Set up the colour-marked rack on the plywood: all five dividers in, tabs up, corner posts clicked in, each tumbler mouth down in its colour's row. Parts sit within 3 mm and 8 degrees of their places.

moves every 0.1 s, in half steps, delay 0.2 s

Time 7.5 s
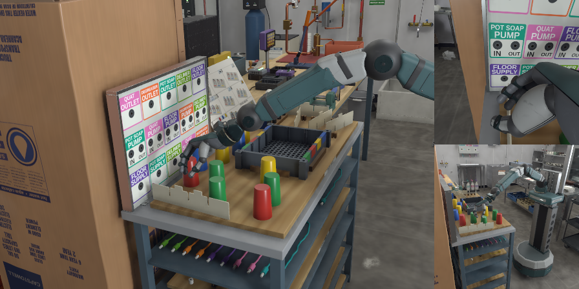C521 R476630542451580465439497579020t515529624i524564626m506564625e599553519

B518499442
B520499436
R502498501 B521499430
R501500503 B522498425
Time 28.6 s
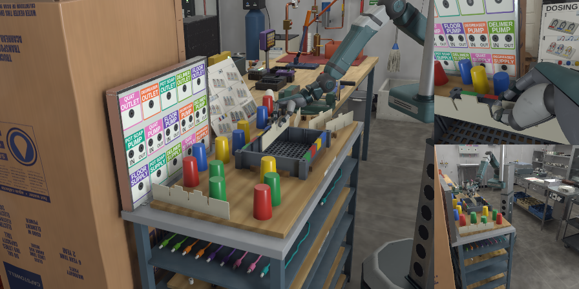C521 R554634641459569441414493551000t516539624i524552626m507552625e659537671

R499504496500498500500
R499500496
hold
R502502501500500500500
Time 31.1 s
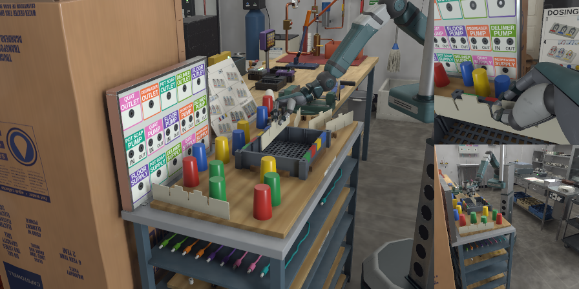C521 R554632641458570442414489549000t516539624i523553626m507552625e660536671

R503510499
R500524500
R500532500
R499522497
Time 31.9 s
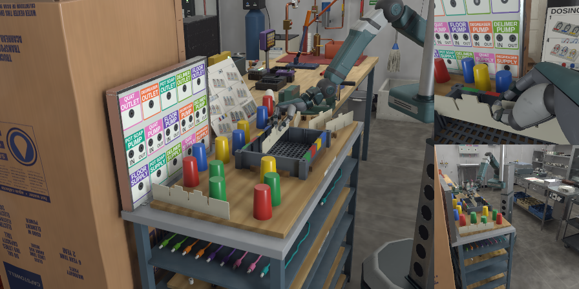C521 R553637640458570442413487548000t516539624i523553626m507552625e657539670

R501504503
R501510503
R501514503
R499508502
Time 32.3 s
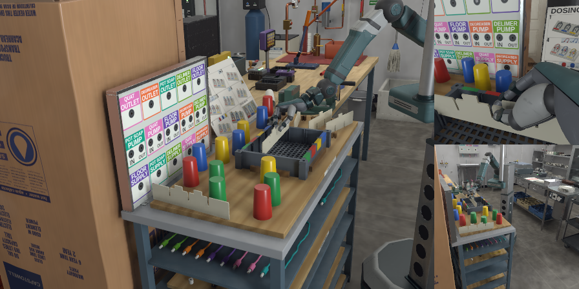C521 R554638641458570442413487548000t516539624i523553626m507552625e657540670

hold
hold
hold
hold
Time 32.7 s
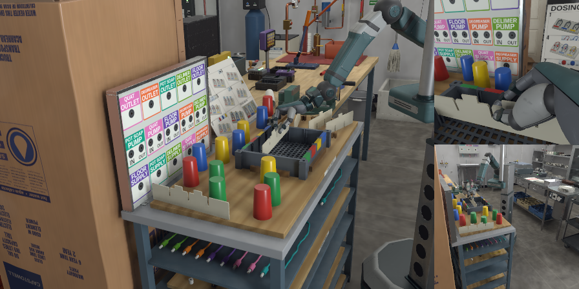C521 R554640641458570443413487548000t516539624i523553626m507552625e656541670

R502512501
R501522503
R499528502
R499528502
R499526502499500502500
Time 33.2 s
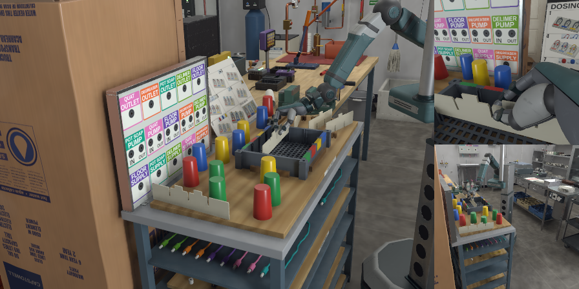C521 R554643641458570443413487548000t516539624i523553626m507552625e655543670

R501524503
R501520503t501512495i499493497m499495497
R499516502
R500510500
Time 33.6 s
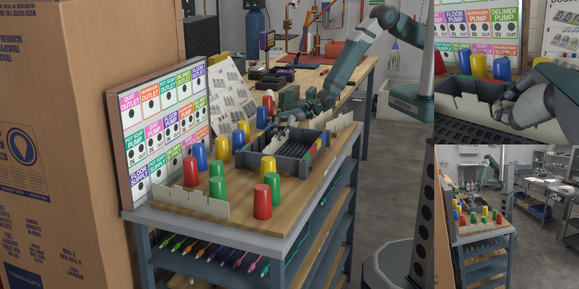C521 R553648641457570443413486548000t516539624i523553626m507552625e652547670

hold
hold
hold
Rt500506498i499497499m499498499
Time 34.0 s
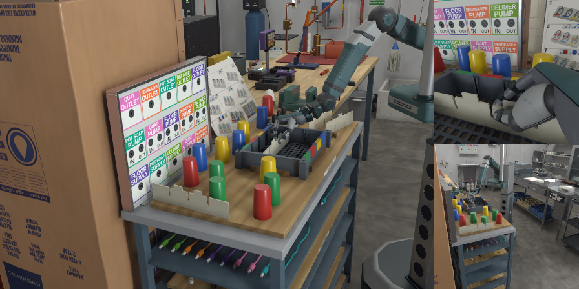C521 R553650641457570443414486548000t516538624i524553626m506553625e652548670

Rt500499500i500499500m500499500
Rt500498500i500502500m500502500
Rt500496500i500505500m500504500
Rt500496500m500505500
Rt500497500i500506500m500505500
Rt500499500m500504500
hold
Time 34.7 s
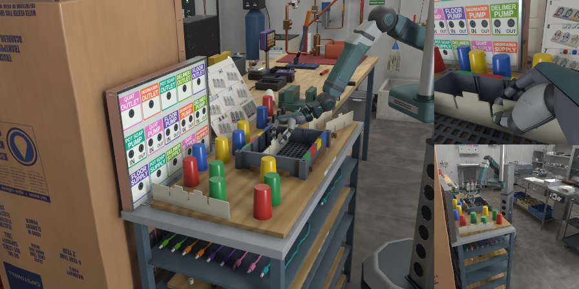C521 R553650641457570443413486548009t516534624i524558626m507558625e652548670

R500488500
R500466500
R502442501
R502426501
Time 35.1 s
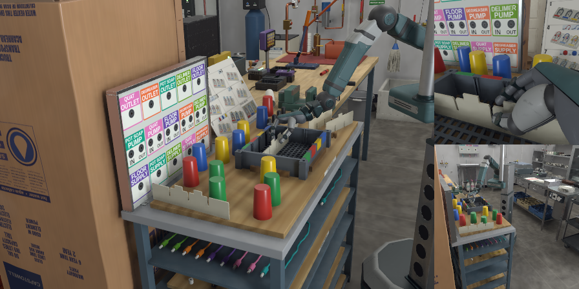C521 R553649641457570443413486548012t516534624i524561626m506560625e652547670

R499426502t499495500i499503499m500504500
R500440500
R500460500i500503500
hold
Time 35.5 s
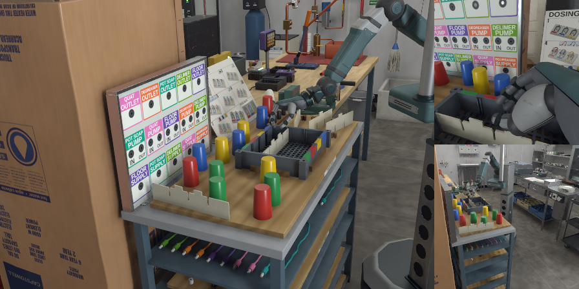C521 R553634642457570443414486548016t515532624i524562625m507562625e658538671

hold
hold
hold
B500500497
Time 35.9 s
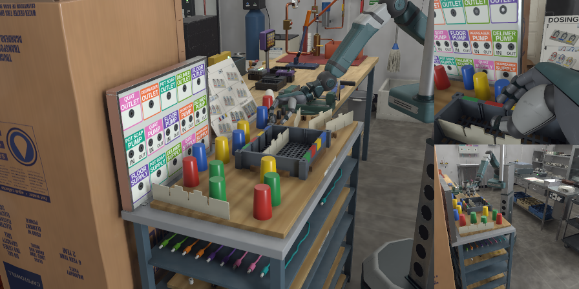C521 R553630642457570443414486548020t515529624i524565625m507564625e661535671

B500500489
B500500476
R501498503 B501500463
R501498504 B501500452
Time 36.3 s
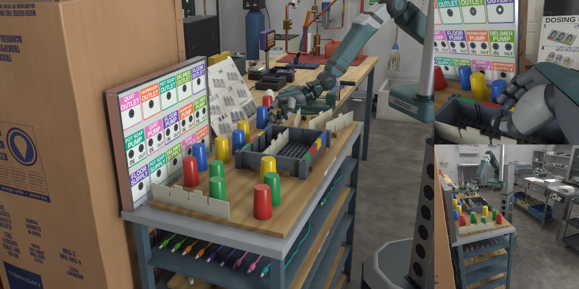C521 R552630647455570444415486551020t515529624i524564625m507564625e661535674

R501500503498500499500 B500500442
B500500435
R500500500500500500500 B501500429
B501500425
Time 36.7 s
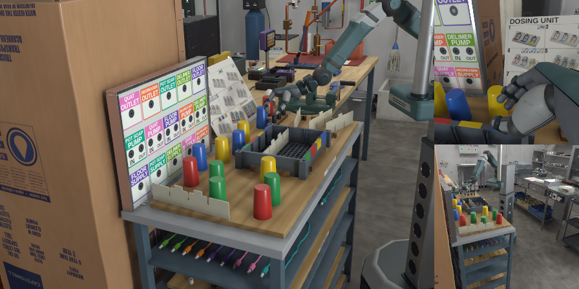C521 R551630677446570452425487565020t515529624i524564625m507564625e663535685

B501500422
R502498501 B501500423
B501500426
B501500431
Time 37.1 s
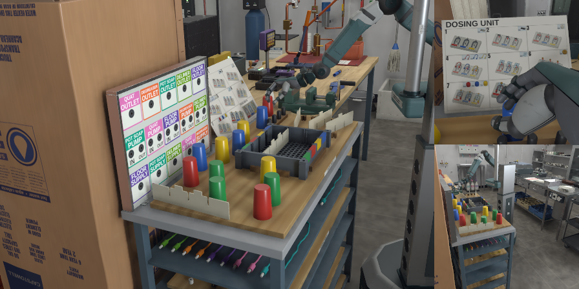C521 R558630717437570466442487580020t515529624i524564625m507564625e668535699

B501500437
R500500500 B501500445
B501500455
R501500498 B501501466
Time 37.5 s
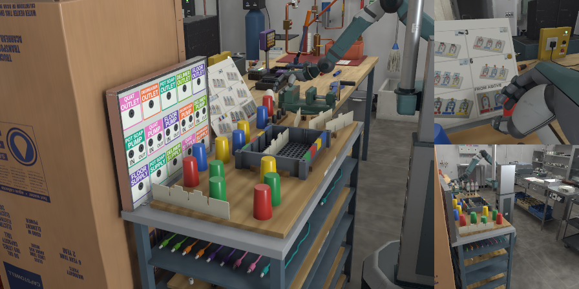C521 R570630749431570479459487590020t515529624i524564625m507564625e675535710

B501501478
R499500497 B501501490
B496501498
B487501500
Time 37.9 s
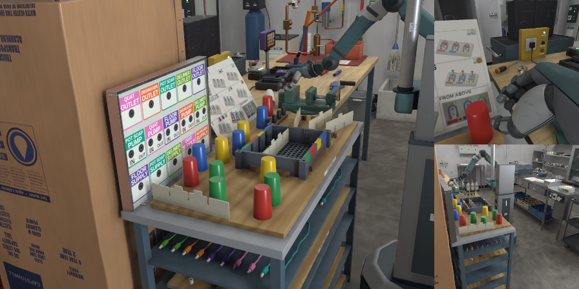C521 R576630759430570484465487593020t515529624i524564625m507564625e678535713

B476500504
B465500509
B456499510
B448499509
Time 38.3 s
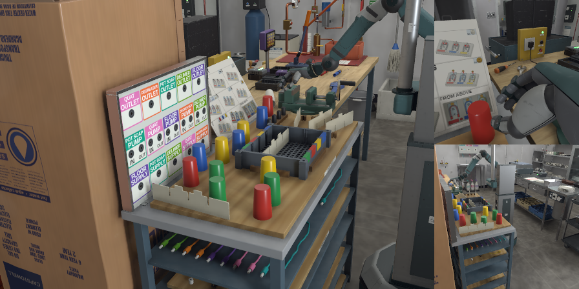C521 R574630754430569485466487593020t515529624i524564625m507564625e674535706

B442499509
B437499507
B434498507
B432498506
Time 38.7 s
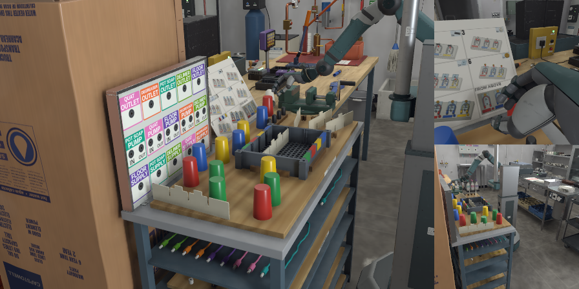C521 R562630731430570484466487593020t515529624i524564625m507564625e663535684

B433498503
B435498501
B439498501
B445498499
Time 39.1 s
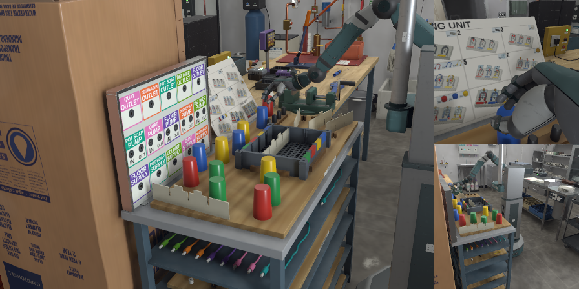C521 R548630703430570484465487593020t515529624i524564625m507564625e649535657

B452498498
B460499497
B470499496
B480499497
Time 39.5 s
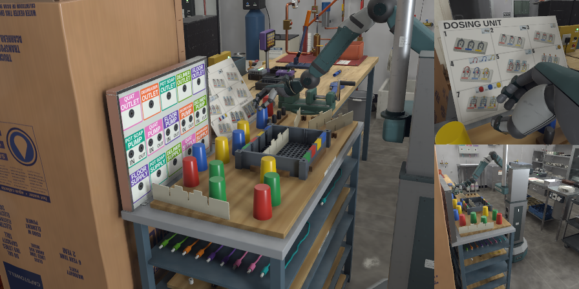C521 R538630683430570484465487593020t515529624i524564625m507564625e639535638

B491499499
B498499502
B501499509
B501499518
